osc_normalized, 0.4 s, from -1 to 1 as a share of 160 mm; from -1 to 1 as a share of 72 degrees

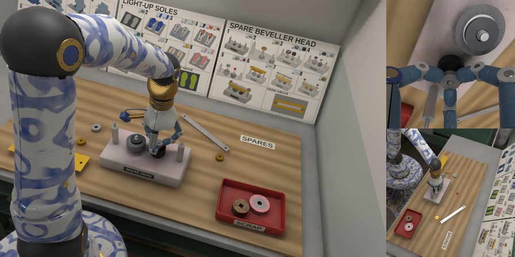R 426 -69 97, 0 0 -100, 100 0 0, 20, tips 0 -19 132, 15 8 132, -16 9 132. Base. Camera -146 -237 721, 73 10 -67, 25 -96 13

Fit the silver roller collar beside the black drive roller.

[0.004, 0.003, -0.038, 0.000, 0.000, 0.000, 0.72, 0.000, -0.033, 0.015, 0.045, 0.024, 0.031, -0.043, 0.025, 0.025, 0.000, 0.000, 0.000]
